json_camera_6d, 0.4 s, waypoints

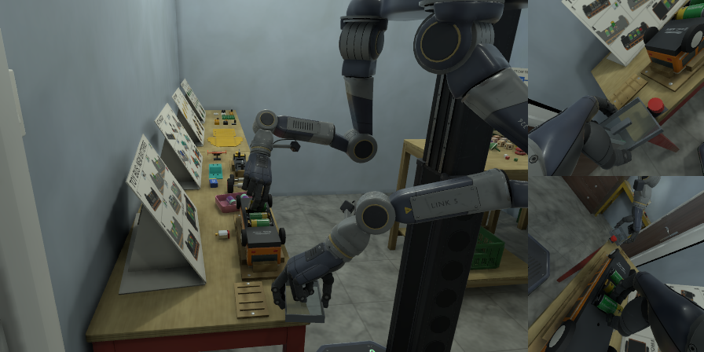R -24 78 1052, -27 92 30, 13 34 -93, 21, tips 15 28 124, 24 64 125, 6 63 125, -10 42 56, -22 42 51. L 80 250 746, -2 94 34, 100 3 -3, 68, tips 15 -6 124, 23 -88 126, 6 -88 125, -10 -43 56, -22 -42 51. Base. Camera 530, 2 -94 -34
{"right": {"position": [-0.024, 0.078, 1.052], "rotation": [0.954, 0.213, 0.213, 0.132, 0.340, -0.931], "gripper": 0.021, "thumb": [0.015, 0.028, 0.124], "index": [0.024, 0.064, 0.125], "middle": [0.006, 0.063, 0.125], "ring": [-0.010, 0.042, 0.056], "little": [-0.022, 0.042, 0.051]}, "left": {"position": [0.080, 0.250, 0.746], "rotation": [0.043, -0.334, 0.941, 0.999, 0.033, -0.034], "gripper": 0.068, "thumb": [0.015, -0.006, 0.124], "index": [0.023, -0.088, 0.126], "middle": [0.006, -0.088, 0.125], "ring": [-0.010, -0.043, 0.056], "little": [-0.022, -0.042, 0.051]}, "base": [0.000, 0.000, 0.000]}

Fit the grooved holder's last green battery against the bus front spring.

{"right": {"position": [-0.026, 0.088, 1.056], "rotation": [0.990, 0.008, 0.141, 0.130, 0.335, -0.933], "gripper": 0.006, "thumb": [0.017, 0.045, 0.119], "index": [0.023, 0.056, 0.123], "middle": [0.006, 0.054, 0.122], "ring": [-0.010, 0.041, 0.057], "little": [-0.021, 0.041, 0.051]}, "left": {"position": [0.080, 0.250, 0.746], "rotation": [0.031, -0.335, 0.942, 0.999, 0.029, -0.023], "gripper": 0.053, "thumb": [0.019, -0.055, 0.111], "index": [0.022, -0.063, 0.122], "middle": [0.007, -0.064, 0.120], "ring": [-0.011, -0.042, 0.056], "little": [-0.022, -0.042, 0.051]}, "base": [0.000, 0.001, 0.001]}
